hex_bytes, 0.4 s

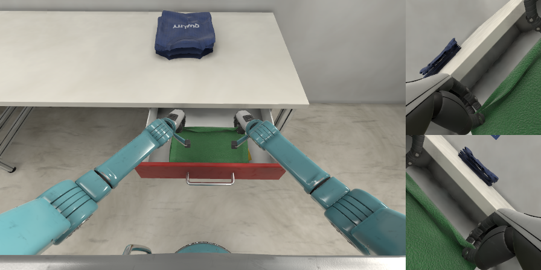R 143 634 458, -4 97 24, -16 -24 96, 6, tips 17 39 123, 21 60 125, 4 60 125. L -89 633 462, 5 97 24, -18 24 -95, 6, tips 17 -39 123, 21 -59 125, 4 -60 125. Base. Head 0 56. Camera 1362, 0 83 56, 100 0 0

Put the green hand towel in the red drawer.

8008087FE800800800C917F87BE8038028298017FF8248017F77FF7F6800800800C937FD83A8087FE7D68048007E5801800800800800800
